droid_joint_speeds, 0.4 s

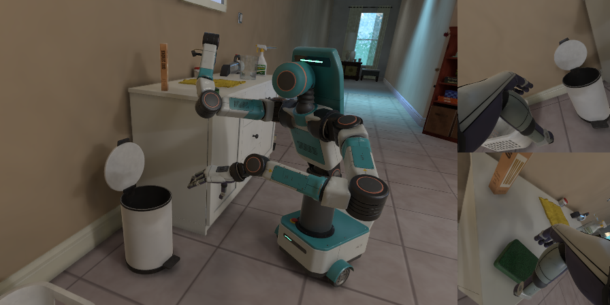R joints 119 8 35 107 -106 -104 -23, 365 -528 893, -14 3 -99, -21 -98 0, 93, tips 15 -10 122, 22 103 119, 4 105 123, -13 106 119, -28 101 99. L joints 93 50 -74 118 52 -37 40, 643 21 596, 17 -40 -90, -73 56 -39, 93, tips 15 10 122, 21 -103 119, 4 -105 123, -13 -106 119, -28 -102 98. Torso joints 10. Camera 1078 834 1080, -50 -79 -35, -85 52 5

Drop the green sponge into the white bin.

[-0.26, -0.07, 0.14, 0.28, 0.12, 0.07, -0.02, 0.20, 0.000, 0.036, 0.000, -0.003, -0.031, 0.009, 0.000, -0.034, 0.000, 0.000, -0.038, 0.001, 0.000, -0.023, 0.010, 0.00, 0.00, 0.00, 0.00, 0.00, 0.00, 0.00, 0.00, 0.000, 0.000, 0.000, 0.000, 0.000, 0.000, 0.000, 0.000, 0.000, 0.000, 0.000, 0.000, 0.000, 0.000, 0.000, 0.000]
